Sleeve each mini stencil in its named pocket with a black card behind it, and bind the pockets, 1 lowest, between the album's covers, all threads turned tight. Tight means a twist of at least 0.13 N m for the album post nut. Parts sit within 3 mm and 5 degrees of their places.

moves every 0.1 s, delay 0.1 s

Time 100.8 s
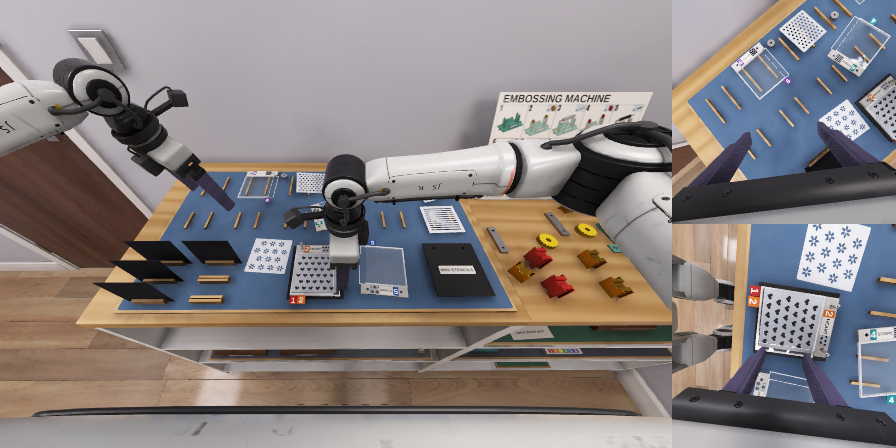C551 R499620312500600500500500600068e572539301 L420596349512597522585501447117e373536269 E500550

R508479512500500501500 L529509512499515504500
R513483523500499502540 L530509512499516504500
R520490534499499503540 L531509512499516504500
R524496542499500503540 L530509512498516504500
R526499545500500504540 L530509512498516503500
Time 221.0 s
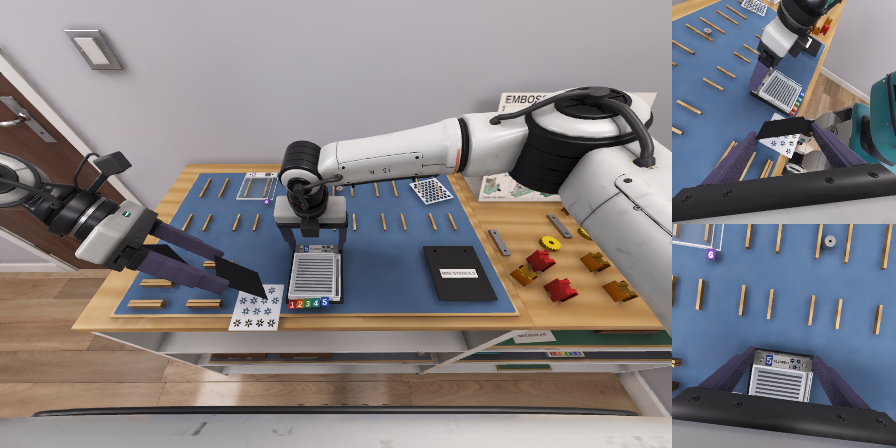C551 R484617328500598517600500500106e555532302 L443595298563577500549460423099e359537235 E500550

hold
hold
hold
R500500500500500500518
hold
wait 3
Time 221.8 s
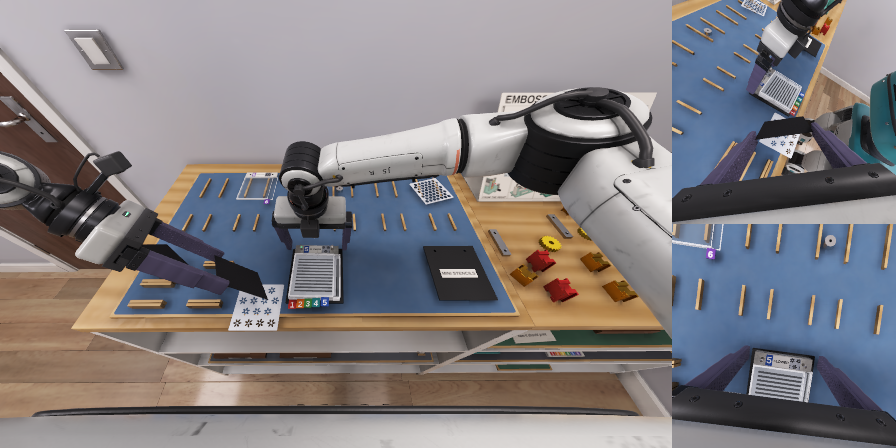C551 R483617328500598517600500500124e555532302 L443595298563577500549460423099e359537235 E500550

hold
R500498500
R500495500
R501490499500499500500
R502484498500498500500
R503482496500494501500
R506484493499490501500
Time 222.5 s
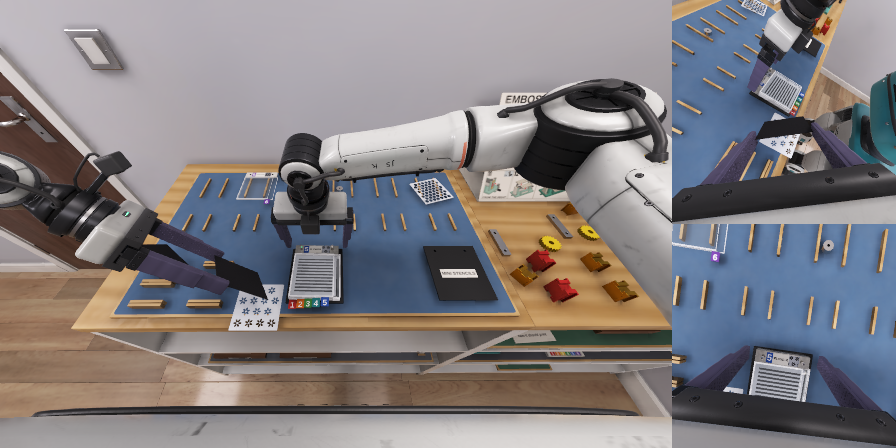C551 R484614327500598517600500501124e556530302 L443595298564577500549460423099e359537235 E500550

R509488490499486501490
R510491488499484501500
R510494487499483501500e520492497 L503500500500501499500
R511494487499482501500e518495497 L507500499502502498500
R511494487499482501500e521497496 L515501498504504495500
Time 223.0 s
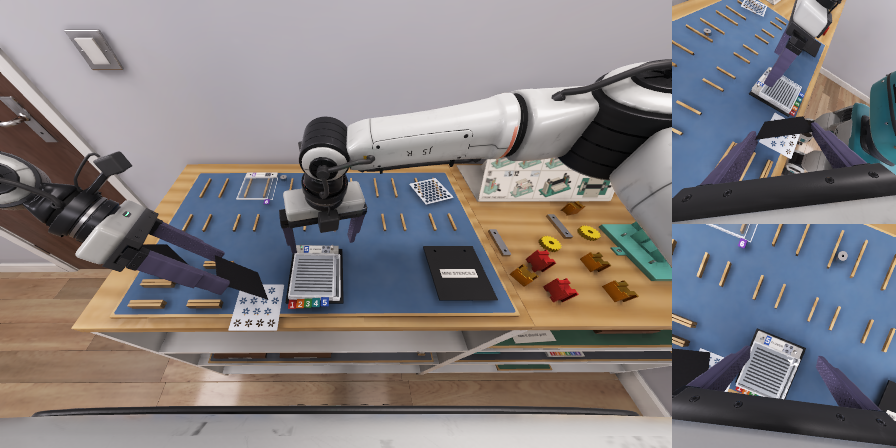C551 R488607322493599516597503525121e566526301 L443595298564577500549460423099e359537235 E500550

R511494486499483501500e519500496 L523501498507507492500
R511494487500483501500e521499495 L529500498509508490500
R511494487500482502500 L531500497509509490500
R511494487500482502500 L532500497510509489500
R511494487500483502500 L532501497511508489500
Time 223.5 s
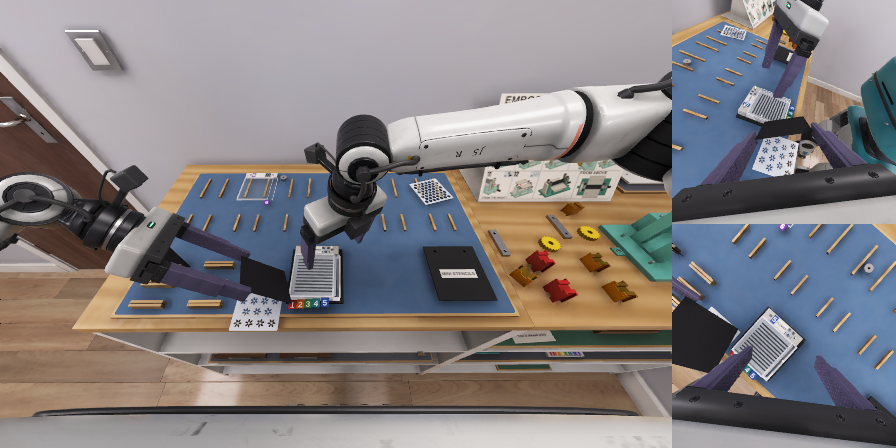C550 R495604314485598511581505559114e578525299 L456595296574567500532465412099e360539238 E500550

R510494486501483502500 L531501497511508489500
R511494486501483502500 L531500496511508489500
R511494487501483502500 L531500497512507489500
R511494487501482502500 L532500497512506489500
R510494487502482502500 L531500497512505490500e506510515
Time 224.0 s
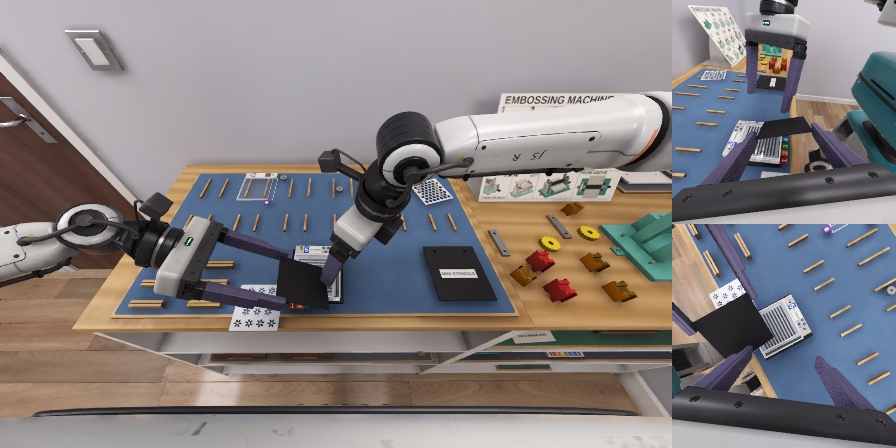C551 R500600308479597508559506580114e590526294 L472596295586552500513478403099e362544245 E500550

R511494487502483503500 L529500497512505490500
R511493487502483503500 L523499498510504492500
R511493487502483503500 L515500499506503495500
R510494486503483503500 L508500499503502497500
R510494487503483503500 L504499500
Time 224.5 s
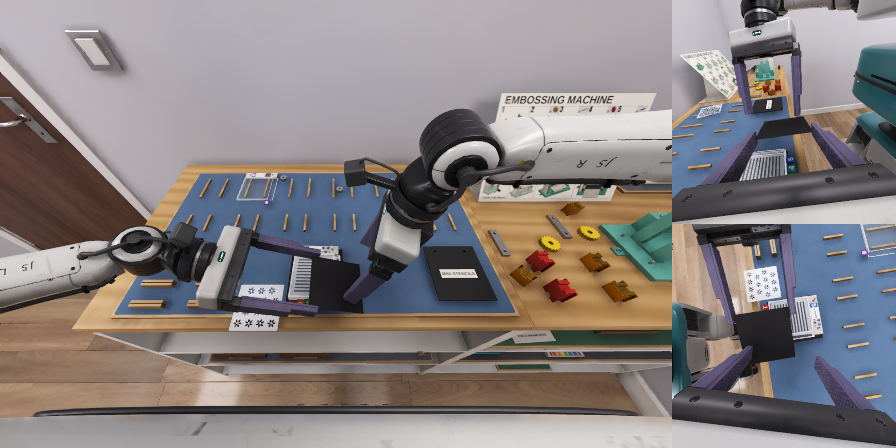C551 R507596300471596503526505597114e601527288 L488596294593536501501498400099e365551252 E500550

R509496488503485503500e516500487 L502500500501500499500
R507500490502488502500
R503503494501492501500
R500504497501496501500
R499504499
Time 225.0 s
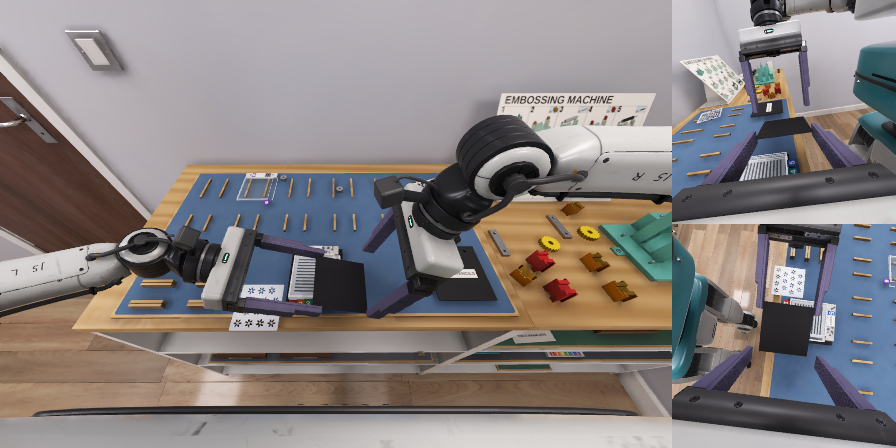C550 R511595294466594500500500600114e608528282 L489596294594534501501500400099e366552253 E500550

hold
hold
hold
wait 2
R500503500500500499500
R499505500
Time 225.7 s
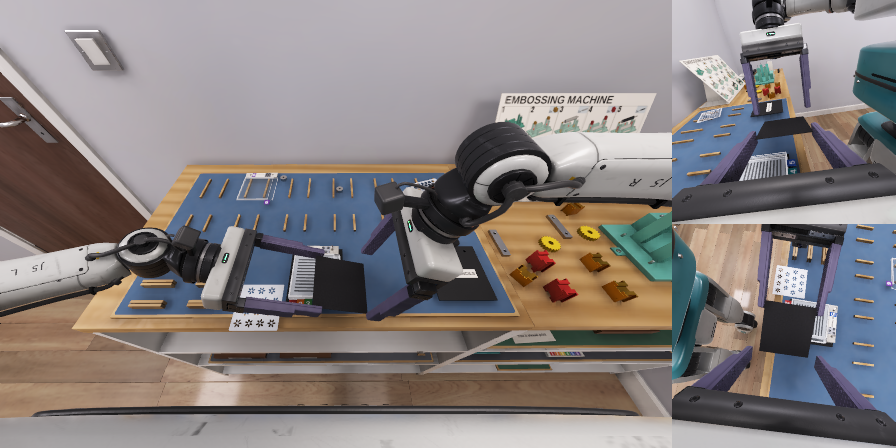C551 R511596294466594500499500600114e608529282 L489596294594534501501500400099e366552253 E500550

R497508500499500498500
R496511500
R497511500500500498500
R498509500
R498506500
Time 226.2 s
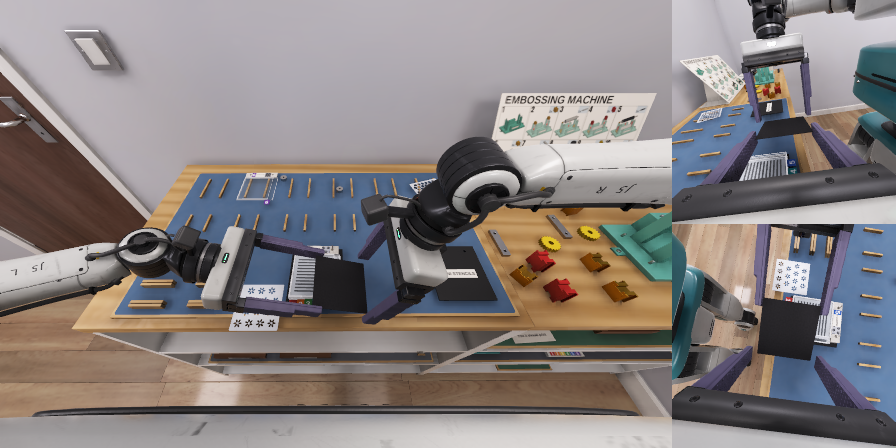C551 R509601294469595500499500600114e605530285 L489596294594534501501500400099e366552253 E500550

R499503500
hold
hold
R500500500500500500482
hold
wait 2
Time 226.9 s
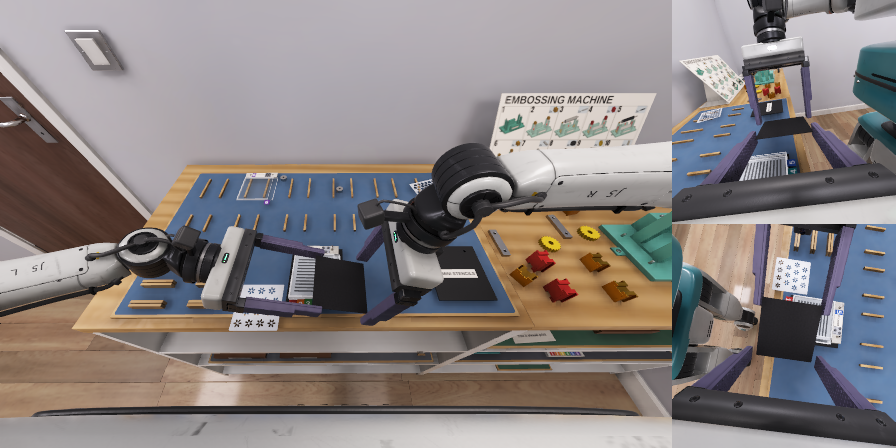C551 R509603294469595500499500600114e604531286 L489596294594534501501500400099e366552253 E500550

hold
hold
R500500500500500500496
hold
hold
L500500500500500500513
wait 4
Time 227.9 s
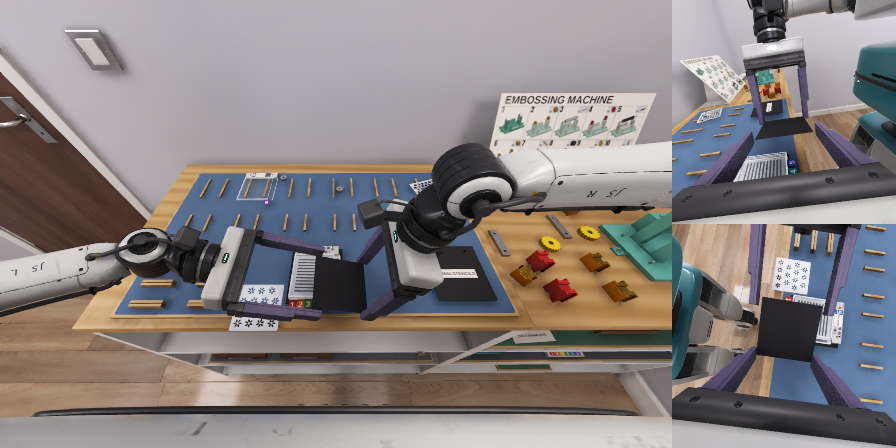C551 R509603294469595500499500600099e604531286 L489596294594534501501500400112e366552253 E500550

hold
R501501502500500499500 L498499500
R504503505500500496500 L494498500
R508505509500500493500 L489496499
R511508514500500489500 L483494499499500501500
R514510519500500486500 L482496499497499503500
R516510521500500485500 L485499499494498505500
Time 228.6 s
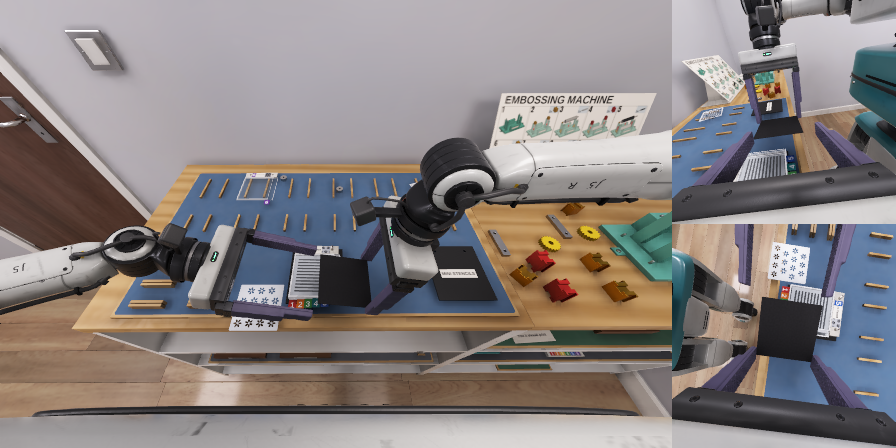C550 R512605298479598499499500600099e600530289 L484594293594535501501500400112e364550249 E500550

R516512520500501485500 L488502498492496507500
R515516518500501487500 L491504497490495508500
R511519513500500490500 L493505497489495509500
R507520508500500494500e488503506 L494506497490495509500
R503516504501500497500 L495505497492495508500
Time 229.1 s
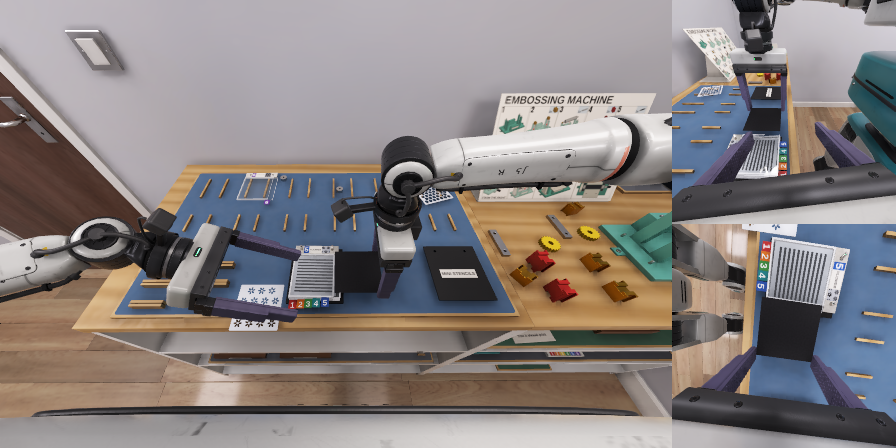C550 R520613308504600498500502600099e589530295 L478595292588547501510484402112e362544245 E500550

R501509501 L496503498494496506500
R500504500 L498502499496498503500
hold
L500500500
hold
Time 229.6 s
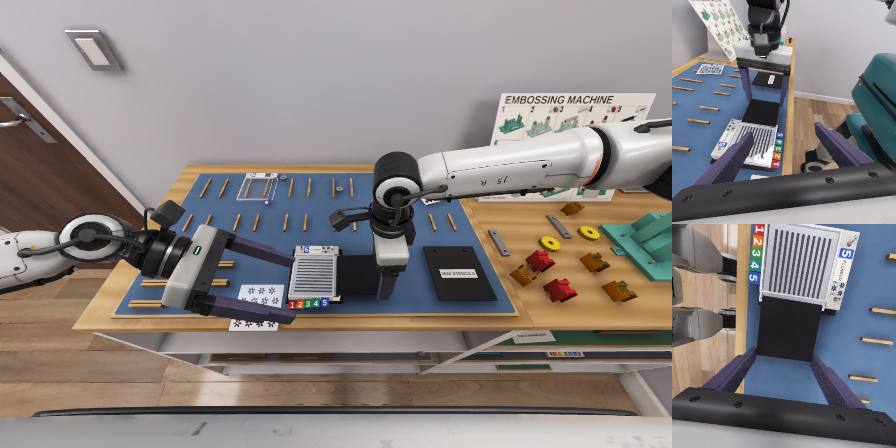C550 R521618309507600499500501600099e587531296 L476597291584555501517476405112e362543246 E500550

hold
R499500500 L499501499498499502500
R498501500500500501500 L497502499496497504500
R496502500 L495503498494495506500
R494503500 L494505496491494509500
R490502500 L493506496490492510500
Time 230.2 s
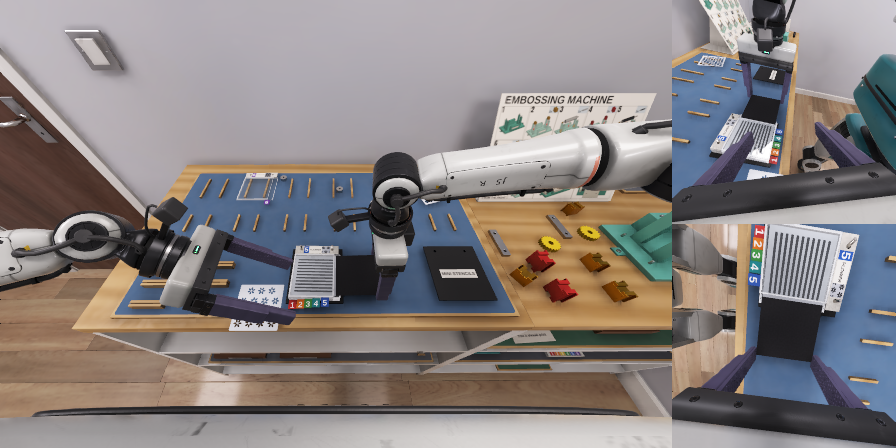C551 R520618309506600499500501600099e587531296 L475597291581559501522471407112e362542245 E500550

R487502500 L492506496490491510500
R485501500 L491506496490491511500
R484501500 L492506496490490511500
R483501500 L492506496490489511500
R483501500 L491506496491490511500
